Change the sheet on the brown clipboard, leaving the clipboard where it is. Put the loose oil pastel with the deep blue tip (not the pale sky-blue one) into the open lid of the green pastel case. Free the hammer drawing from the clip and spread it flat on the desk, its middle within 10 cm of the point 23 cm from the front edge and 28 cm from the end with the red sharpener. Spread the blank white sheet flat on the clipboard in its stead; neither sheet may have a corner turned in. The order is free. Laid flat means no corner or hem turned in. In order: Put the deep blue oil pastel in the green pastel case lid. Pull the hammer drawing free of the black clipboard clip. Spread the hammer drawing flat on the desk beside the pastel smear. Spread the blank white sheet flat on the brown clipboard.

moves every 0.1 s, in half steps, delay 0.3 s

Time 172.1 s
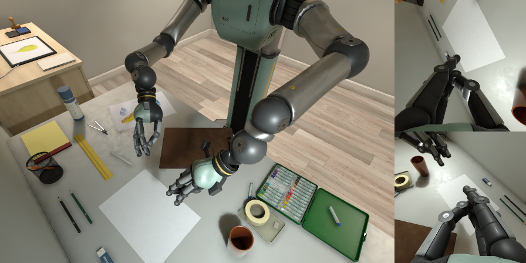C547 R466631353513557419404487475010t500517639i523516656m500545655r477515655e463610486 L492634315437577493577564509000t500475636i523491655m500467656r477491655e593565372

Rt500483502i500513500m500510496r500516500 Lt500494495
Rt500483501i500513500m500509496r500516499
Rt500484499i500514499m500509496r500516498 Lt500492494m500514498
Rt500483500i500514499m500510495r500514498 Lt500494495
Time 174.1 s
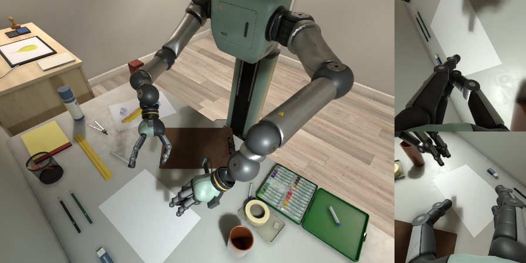C547 R466650354513557419404487475087t500475645i523574647m500580645r477574647e463626486 L492653315437577493577564509000t500475636i523491655m500468656r477491655e593581372

R500540504e502538497 L501538503e491544499
R501536503e500536496 L501536503e491542499
R499532502e500536496 L501532503t500494495e493540500
R501524503e500532493 L501524503e493536500
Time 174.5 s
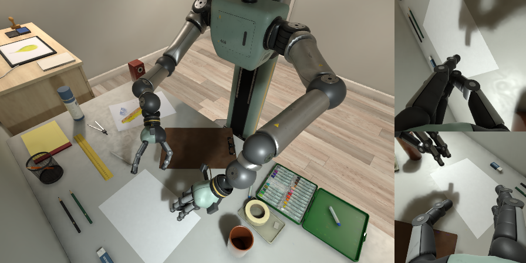C547 R466658354513557419404487475087t500475644i523574647m500580645r477574647e463636486 L492661315437577493577564509000t500475636i523491655m500467656r477491655e593590372

R501512503e500516496 L501512503t500492494
Lt500490492m500513498
Lt500493495
R500500504 Lt500493495m500514498
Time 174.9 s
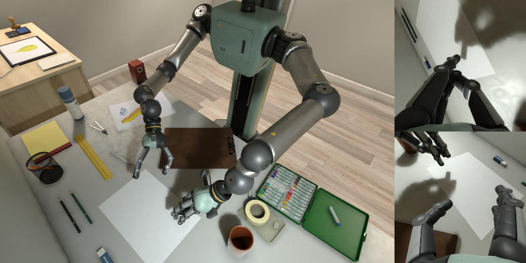C547 R466666353513557419404487475087t500476644i523574647m500580645r477574647e462644486 L492669315437577493577564509000t500476636i523491655m500468656r477491655e593599372

Lt500494495m500514499
hold
R501500503 L500500504t500494494
R501506503 L501504505
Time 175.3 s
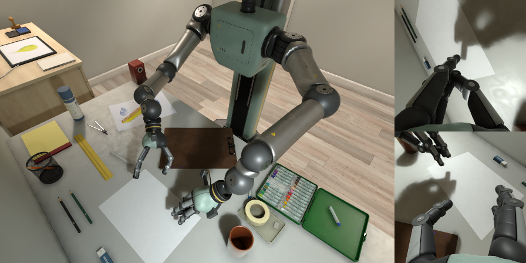C547 R466666354513557419404487475086t500476644i523574647m500580645r477574647e462644486 L492669315437577493576564509000t500474636i523491655m500467656r477491655e593599372

R500516504 L501512505m500515500
R501526505 L502520508
R500532504499500502500 L501524510499498502500
R500532504 L502524508m500515498
R500526504 L503522506t500493494
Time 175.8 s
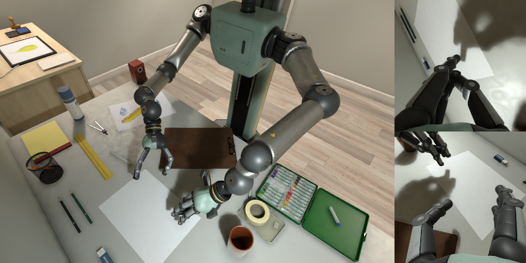C547 R466668354513557419404487475086t500476644i523574647m500580645r477574647e463645486 L492671316437577493577564509000t500475636i523491655m500467656r477491655e593600372

R500518504500502500500 L500514504t500491492m500517497
R500512504 L500510504t500493494m500514498
R501506503 L500504504
R501502503 L501500503m500514499
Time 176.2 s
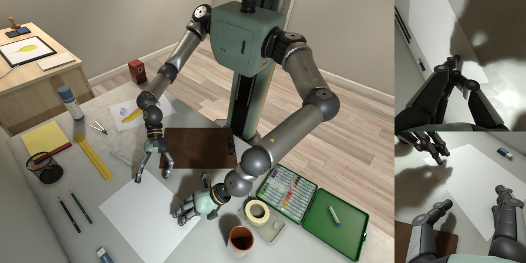C547 R466675354513557419404486475086t500476644i523574647m500580645r477574647e464648488 L493676317436577492576564510000t500475636i523491655m500468656r477491655e595603372

Lt500492494m500515499
Lt500491494m500517500
Lt500490494
Rr500499500 Lt500490494m500519499
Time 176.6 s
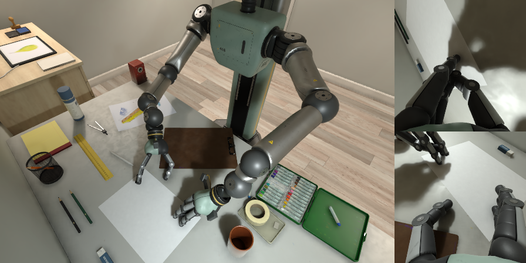C547 R466677354512557418404486476086t500476644i523574647m500580645r477575646e464649488 L493678317436577492576564509000t500475636i523491655m500468656r477491655e595604372

Rr500498501 L499500502t500488492m500521499
R499502502r500497501 L499502502t500490494m500523498
L501504503
R501502503r500496501 Lm500523499
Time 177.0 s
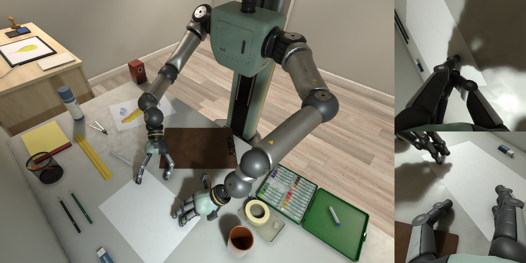C547 R466677354512557418404486476086t500476644i523574647m500580645r477575646e464649488 L493678317436576492576564509000t500474638i523491655m500465657r477491655e595604372

L498502503m500524499
L496502507t500490493r500501500
Rr500496502 L491504511m500525499
R501502503 L486504515m500523499
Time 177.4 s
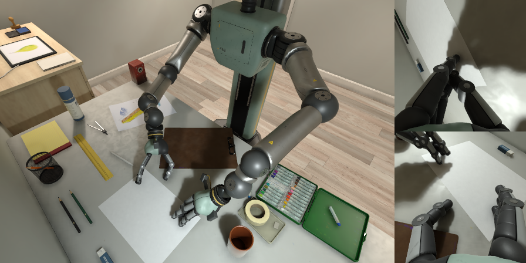C547 R466677354512557418404486476086t500476644i523574647m500580645r477574646e464649488 L493678317436576492576565509000t500473639i523490656m500463657r477490655e594604372

L486502515t500490493m500526498
Rr500496502 L488504516i500502500
R501504498501506498500 L490504513
R504504493501514498500 L494504510t500491493r500502500
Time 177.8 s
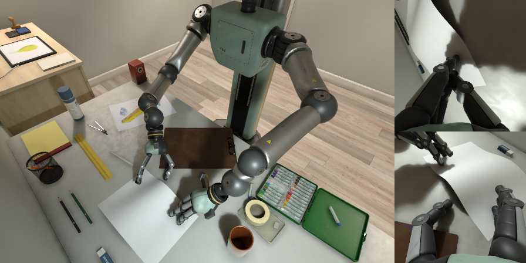C547 R466677354512557418404486476086t500476644i523574647m500580645r477574647e464649488 L491678319436576492576565509000t500474640i523490656m500461658r477490655e594604372

R505502484501524498500r500497501 L496504507t500492494i500503499m500525499
R503502479501534498500r500497501
R502502476499538497500 Li500503499m500525499
R501502478499538497500r500498500 Lm500527499
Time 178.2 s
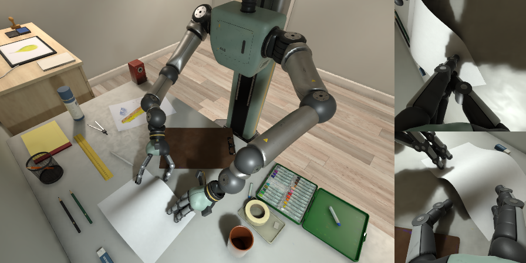C547 R466677353506557418403485483086t500476644i523574647m500580645r477574647e465650488 L489678320436576492576565509000t500473639i523489656m500462657r477490656e593605372

R500502479499536497500 Li500503499
R498502480499532497500
R498502487499522497500
Rr500496502 Lm500526499
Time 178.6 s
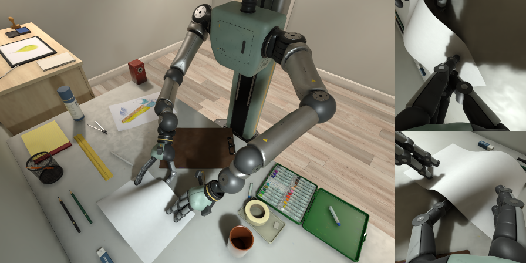C547 R466677348487557419401485506086t500476644i523574647m500580645r477574647e471652485 L488678320436576491576565509000t500474640i523490656m500461658r477490656e593605372

Rr500495503 Lr500502499
hold
Rr500494504 Lr500502499
Rr500493503
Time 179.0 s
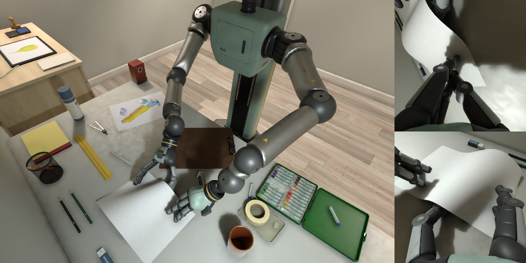C547 R466677345474557422403486521086t500476644i523574647m500580645r477575646e475650481 L488678320436576491576565509000t500475641i523491655m500462658r477490656e593605372

Rr500492503
Rr500495501
R499504502499500497500r500498500
Rr500501498
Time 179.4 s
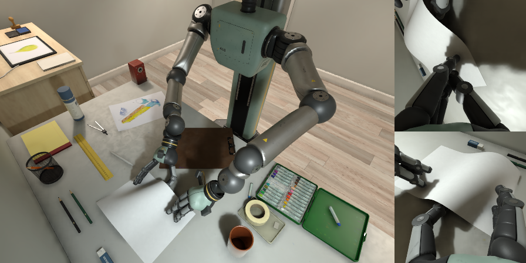C547 R466677345474557422404485522086t500476644i523574647m500580645r477574647e475650481 L488678320436576492576565509000t500475641i523491655m500462658r477491655e593605372

hold
R501500503502498501500r500500499 Li500503499r500503500
R500498500507494508500r500498500 L502504504501500498500
R502492497512488523500r500497502
R503488495519480539500t500504497r500499501 Li500503500
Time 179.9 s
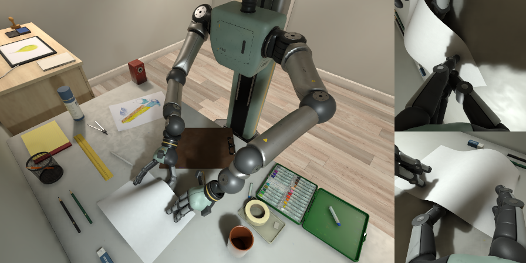C547 R466677345474556422404485522086t500476644i523574647m500580645r477575646e475650481 L488678320436576492576565509000t500475641i523491655m500462658r477491655e593605372

R505486491525472552500t500505495r500500501
R506482490530468559500t500505495e495436460
R507482488532466560500t500499500e504432458 Lr500503499
R505482487533466563500t500497503e515434458 L501504503
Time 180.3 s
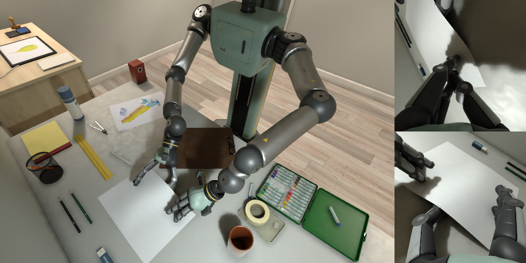C547 R466676344471559425406467511085t500477644i523574647m500580645r477574646e474646478 L488678320436576492576565509000t500475641i523491655m500462658r477490656e593605372

R507484488532468560500t500496504 L501498503
R509486489530472557500t500496503 L502488504i500503499
R507488492521478543500 L502478504i500501499r500502499
R505490496514484527500 L501468503i500499500r500499500
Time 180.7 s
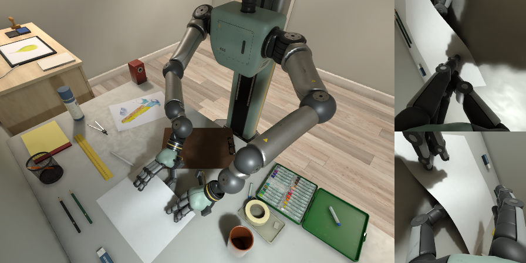C547 R467674341461560430433430477083t500479641i523574647m500580645r477574646e474632471 L488678320436576492576565509000t500475641i523492656m500462658r477491656e593605372

R502494501508492514500 L501470503i500497501
L500478504r500497501
Rt500501500 L499486502i500499500
hold
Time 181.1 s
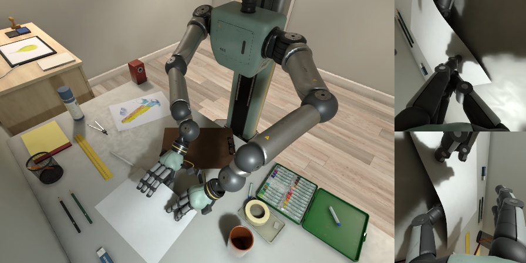C547 R467672339453558433464418455087t500475644i523574647m500580645r477574646e478625466 L489674321436577492576564510000t500475641i523494655m500462658r477494655e594603372

hold
Lt500491494m500524498
Lm500524497
Lm500523497
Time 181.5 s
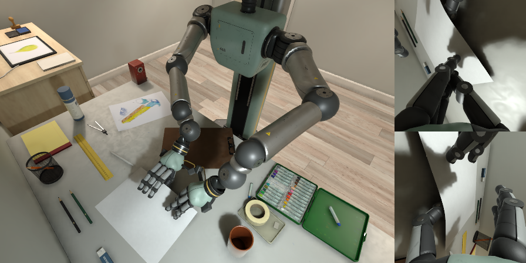C547 R468671339453557433466418453087t500476644i523574647m500580645r477574646e479624465 L488671320436577492576564510000t500475641i523492655m500462658r477491656e594602372

Rt500513500i500499499m500495501r500498499 Lt500491494m500516498
Rt500519498i500491502m500496501r500489503 Lt500493494m500518498
Ri500479506m500481506r500479506 Lm500519499
Rt500511498i500479505m500479506r500479505 Lt500495494
Ri500479504m500479506r500479503 Lt500493493m500520499
